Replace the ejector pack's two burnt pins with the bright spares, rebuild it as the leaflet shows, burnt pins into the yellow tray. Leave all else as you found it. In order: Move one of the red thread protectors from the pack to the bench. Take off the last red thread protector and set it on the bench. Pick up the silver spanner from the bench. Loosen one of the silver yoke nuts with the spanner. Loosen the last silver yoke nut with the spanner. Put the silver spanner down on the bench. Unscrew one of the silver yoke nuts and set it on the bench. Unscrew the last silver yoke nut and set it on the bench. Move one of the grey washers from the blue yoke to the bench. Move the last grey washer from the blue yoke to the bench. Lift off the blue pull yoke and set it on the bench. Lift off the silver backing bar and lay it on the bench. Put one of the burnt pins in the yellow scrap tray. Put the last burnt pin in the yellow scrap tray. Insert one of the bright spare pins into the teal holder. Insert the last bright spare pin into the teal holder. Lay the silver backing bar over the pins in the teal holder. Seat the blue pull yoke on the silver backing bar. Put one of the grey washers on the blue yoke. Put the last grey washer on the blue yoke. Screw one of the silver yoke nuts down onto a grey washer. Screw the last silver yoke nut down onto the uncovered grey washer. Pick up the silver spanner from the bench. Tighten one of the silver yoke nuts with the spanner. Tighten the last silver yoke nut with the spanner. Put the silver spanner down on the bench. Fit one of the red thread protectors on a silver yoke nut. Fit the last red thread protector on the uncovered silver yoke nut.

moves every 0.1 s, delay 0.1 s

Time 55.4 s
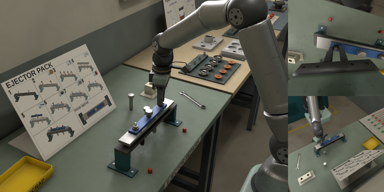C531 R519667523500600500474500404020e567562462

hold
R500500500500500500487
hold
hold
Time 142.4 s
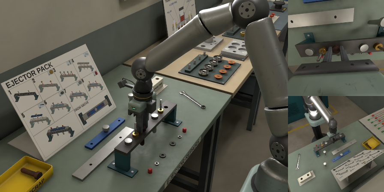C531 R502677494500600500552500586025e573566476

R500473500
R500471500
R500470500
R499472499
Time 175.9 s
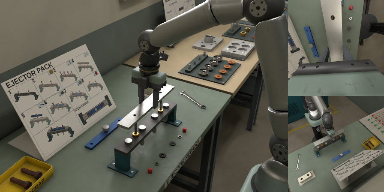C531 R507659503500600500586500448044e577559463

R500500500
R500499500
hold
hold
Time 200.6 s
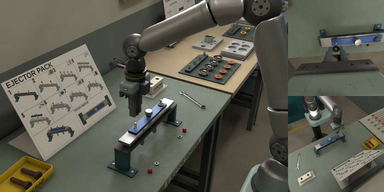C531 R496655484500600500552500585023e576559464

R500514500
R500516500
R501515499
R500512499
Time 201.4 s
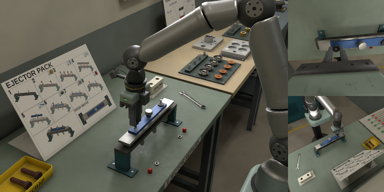C531 R496664484500600500552500585023e573561467

R500510500
R500509500
R500508500
R500505500
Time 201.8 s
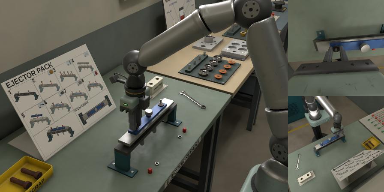C531 R496668484500600500552500585023e572563468

R500503500
hold
hold
hold
R500500500500500500515
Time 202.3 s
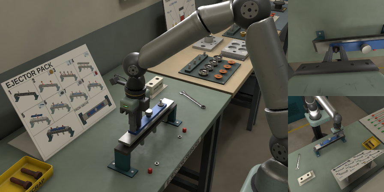C531 R496669484500600500552500585023e571563469

hold
hold
hold
R500498500
R500493500
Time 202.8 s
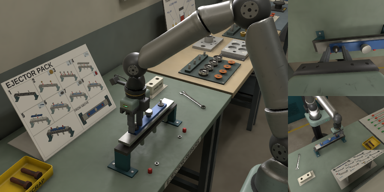C531 R496669484500600500552500585038e571563469

R500488500
R500484500
R503485499
R508490496
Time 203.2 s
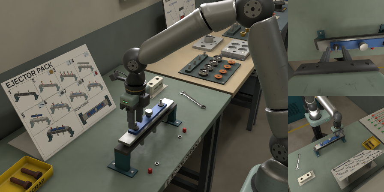C531 R496664484500600500552500585038e573562467

R514501492e510494495
R520515487
R525527485
R526535484
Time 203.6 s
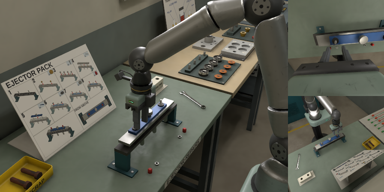C531 R502665481500600500552500585038e577559464

R524539486500501500489
R520541488
R514537491
R508530495
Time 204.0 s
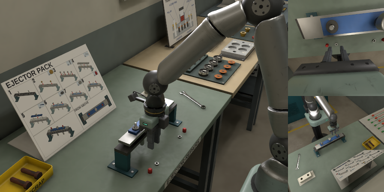C531 R512682474500600500553500585027e576560465

R504519498
R501508499
hold
hold
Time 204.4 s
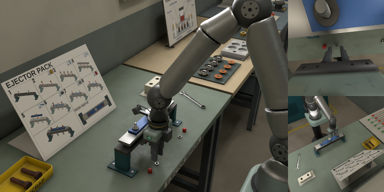C531 R514691473500600500553500585027e571562467

R500508500
R500516500
R500517500
R500513500
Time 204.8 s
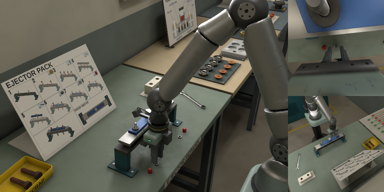C531 R514695473500600500553500585027e569564469

R500508500
R500505501
hold
hold
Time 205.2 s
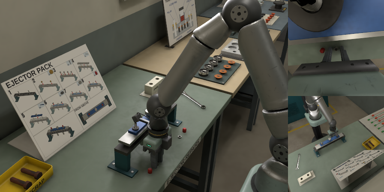C531 R514699473500600500553500585027e566566470

R500500500500500500473
hold
hold
hold
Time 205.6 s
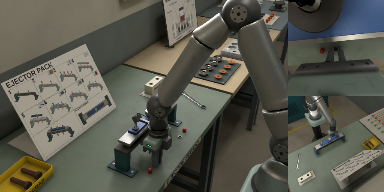C531 R514699473500600500553500585012e566566470

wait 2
R500496500
R500490500500498500500
R499479500500491500500e517492498
R498470501500482500500e523490498
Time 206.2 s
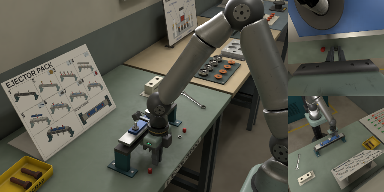C531 R514696473500600500550500587012e567565469

R497467502500473500500
R496470503500467500500
R495473503500465500500
R494475504500464500500
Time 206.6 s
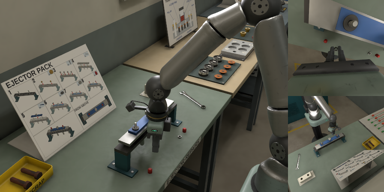C531 R513682474500600500509500600012e577561468

R492476504500464499500
R492477505500464499500e510501509
R492479505500464500500
R492480505499464500500
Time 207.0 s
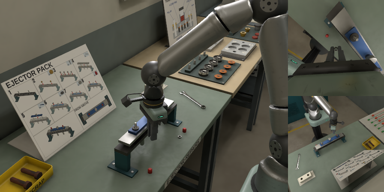C531 R510671476500600500455500589012e582560470

R490481505500464500500
R490483506500464500500
R491484506500464500500
R491485506500464500500e503510518
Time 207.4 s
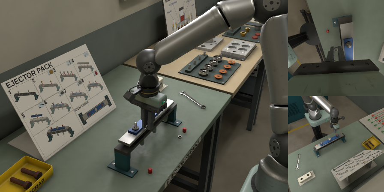C531 R505663478500600500415500552012e585561475

R490487506500464500500
R489488507500464500500
R488488507500464500500
R487489507500466500500
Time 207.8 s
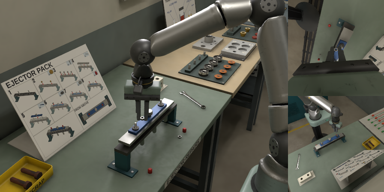C531 R501657481500600500400500499012e586566483

R487496507500473500500
R489503506500482500500
R494506503500491500500
R499505501
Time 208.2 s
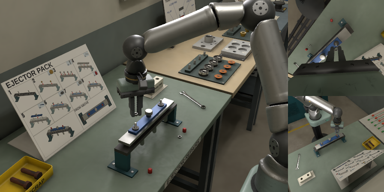C531 R496656484500600500407500464012e583572490

R500503499
R500503500
hold
hold
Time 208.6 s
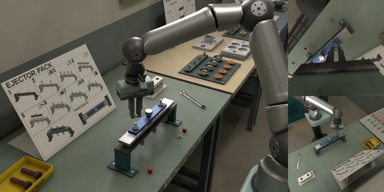C531 R496657484500600500407500463012e582573491

hold
R500506499
R500511499
R500512500
R500509501
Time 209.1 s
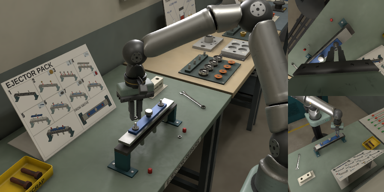C531 R496660484500600500407500463012e582573491

R500506500
R500505500
R500504500e500503504
R500504500
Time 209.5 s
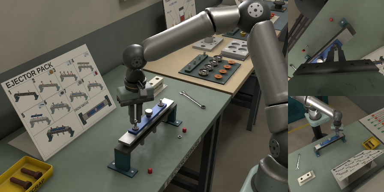C531 R496663484500600500407500463012e581574492

R501505500
R500507500
R500506500
R500505500
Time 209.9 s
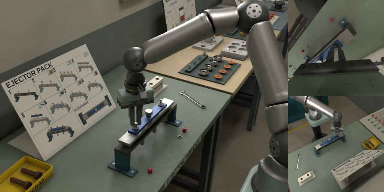C531 R496665484500600500407500463012e580575493

R500504500
hold
hold
R500502500500515500504
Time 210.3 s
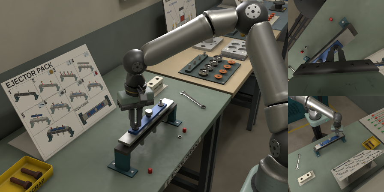C531 R496667484500600500407500463012e580576494

R500502500500533500500
R500502500500544500500
R500502500500551500500
R500502500500554500500e495488481
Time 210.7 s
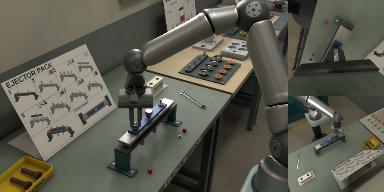C531 R496667484500600500400500504013e579572489

R500502500500554500500
R500502500500554500500
R500501500500554499500
R500501500500554499500e493493484
